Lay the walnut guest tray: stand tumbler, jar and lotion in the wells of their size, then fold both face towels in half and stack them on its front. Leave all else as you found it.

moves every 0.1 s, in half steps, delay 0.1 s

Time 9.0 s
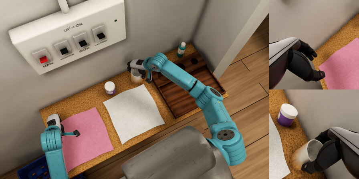C567 R504781393500600500415500553060t515509625i521583625m504584625e584741340 L419759313500600500547500412046t515484625i521422625m504423625e434758238

R503486499
R505464499
R522448494501494503500
R550444490499488502500
R575452490500484500500
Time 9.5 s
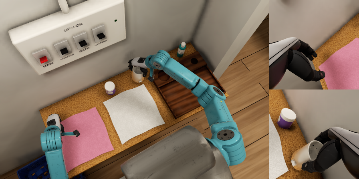C567 R507774392499600500414499551058t516509625i521582625m503584625e586740341 L418759313500600500547500412046t515484625i521422625m504423625e434758238

R584462498500482500500
R591476507500482500500
R596482514500482500500
R592488517498482499500
R585492517498484499500
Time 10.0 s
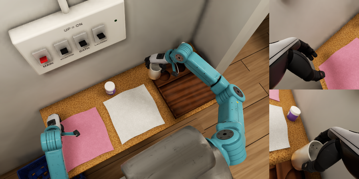C567 R531766393499600501407499536058t516509625i521582625m503584625e604734340 L419759313500600500547500412046t515484625i521422625m504423625e434758237

R562504513500488500500
R533518507
R511522502
hold
hold
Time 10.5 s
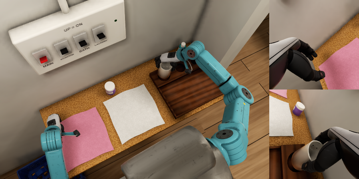C567 R541769395499600500405499530058t516509625i521582625m503584625e612732338 L419759313500600500547500412046t515484625i521422625m504423625e434758237

hold
R500502500
R501506498t501542489m502483496
R502508497
R503508495
R503510495
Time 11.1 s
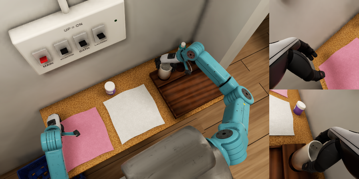C567 R542771395499600500405499530059t515509625i522582625m504584625e612733337 L419759313500600500547500412046t515484625i521422625m504423625e434758238

R502510497
R501510498
R500512500
R500512500
R500510500
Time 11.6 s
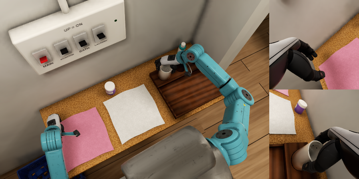C567 R542774394499600500405499530059t514509625i522582625m504584625e613734336 L419759313500600500547500412046t515484625i521422625m504423625e434758238

R500510500
R500510500t504543489i498474495
R500512500
R500512500
R500510500
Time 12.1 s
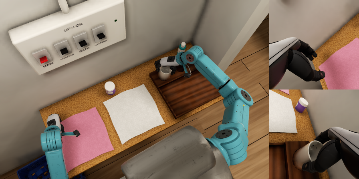C567 R542777394499600500405499530059t515509625i521582625m504584625e612735336 L419759313500600500547500412046t515484625i521422625m504423625e434758238

R500508500
R500506500
hold
hold
R500500500
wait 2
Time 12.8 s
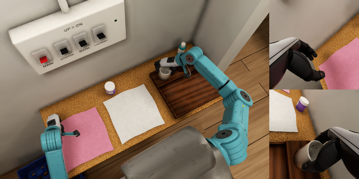C567 R542778394499600500405499530059t515509625i521582625m504584625e612735335 L419759313500600500547500412046t515484625i521422625m504423625e434758237

hold
R500498500
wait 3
R500502500t502533494i499480497m501487498
R502504501t501511500i499493500m500495500
Rt500499500i500501500m500501500
R503504499t500499500i500501500m500501500
Rt500499500i500502500m500502500
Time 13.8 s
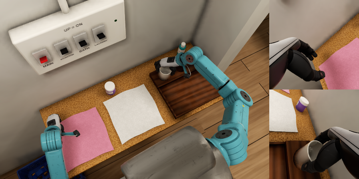C567 R542778394499600501405499530061t516507625i521583625m504584625e612735335 L418759313500600500547500412046t515484625i521422625m504423625e434758237

R502498501t500498500i500502500m500502500
R500476500498500499500t500494500i500505500m500505500
R496452500t500491500i500511500m501511500
R479444492499502497500t500494500i500508500m501508500
R458454485501504498500t500499500i500502500m500503500
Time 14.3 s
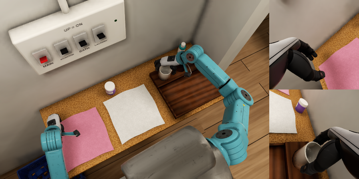C567 R542774394500600500405500530075t516501625i522591626m504592626e612734336 L419759313500600500547500412046t515484625i521422625m504423625e434758238

R432478477500508500500m500497500
R413498470500510500500
R403508467500510500500
R403508467499510502500
R405508465499510502500
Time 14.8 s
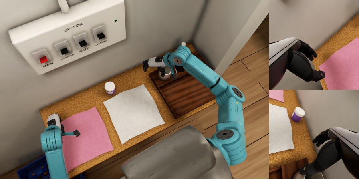C567 R524769388501600500407501536078t515500625i522593626m504593626e603736340 L419759313500600500547500412046t515484625i521422625m504423625e434758238

R405508465500510500500t500501500
R405508465500510500500
R405510465500510500500
R405510465502510501500
R406508466502510501500
